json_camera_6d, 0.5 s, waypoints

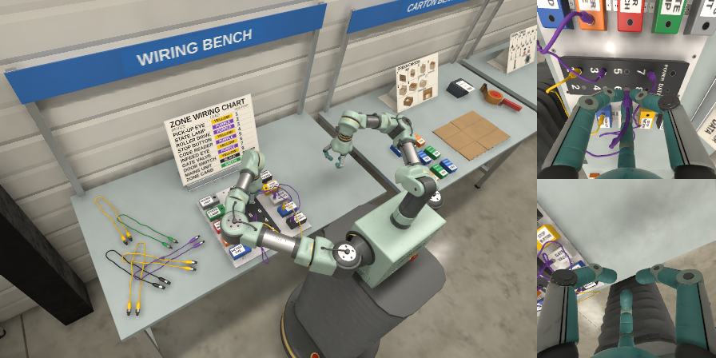R 301 -77 1517, -9 63 77, 90 37 -20, 29, tips 0 -23 133, 19 12 132, -19 11 132. L -76 80 1459, -8 62 78, -91 -37 21, 8, tips 0 13 146, 10 -6 146, -10 -5 146. Base. Camera 1332, 9 -63 -77
{"right": {"position": [0.301, -0.077, 1.517], "rotation": [0.417, -0.679, 0.604, 0.905, 0.374, -0.204], "gripper": 0.029, "thumb": [0.000, -0.023, 0.133], "index": [0.019, 0.012, 0.132], "middle": [-0.019, 0.011, 0.132]}, "left": {"position": [-0.076, 0.080, 1.459], "rotation": [-0.417, 0.688, -0.593, -0.906, -0.370, 0.207], "gripper": 0.008, "thumb": [0.000, 0.013, 0.146], "index": [0.010, -0.006, 0.146], "middle": [-0.010, -0.005, 0.146]}, "base": [0.000, 0.000, 0.000]}

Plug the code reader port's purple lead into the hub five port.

{"right": {"position": [0.301, -0.077, 1.517], "rotation": [0.417, -0.679, 0.604, 0.905, 0.374, -0.205], "gripper": 0.029, "thumb": [0.000, -0.023, 0.133], "index": [0.020, 0.011, 0.132], "middle": [-0.020, 0.011, 0.132]}, "left": {"position": [-0.088, 0.109, 1.490], "rotation": [-0.405, 0.686, -0.604, -0.910, -0.365, 0.195], "gripper": 0.000, "thumb": [0.000, -0.004, 0.137], "index": [-0.011, 0.008, 0.131], "middle": [0.010, 0.006, 0.132]}, "base": [0.000, 0.000, 0.000]}
